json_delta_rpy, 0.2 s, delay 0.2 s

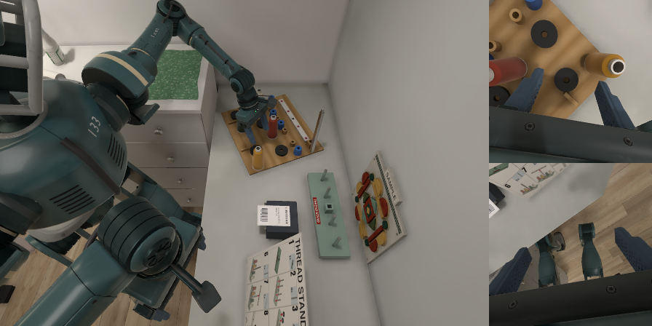R 398 -99 374, 0 0 -100, 0 -100 0, 110. L 315 452 120, 31 -8 -95, -24 -97 0, 68. Base. Camera 554 -143 858, -26 51 -82, 91 41 -4

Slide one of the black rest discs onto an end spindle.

{"left": {"position": {"x": -0.5, "y": -0.2, "z": -22.0}, "rotation": {"roll": 0.1, "pitch": -0.2, "yaw": -0.1}}}
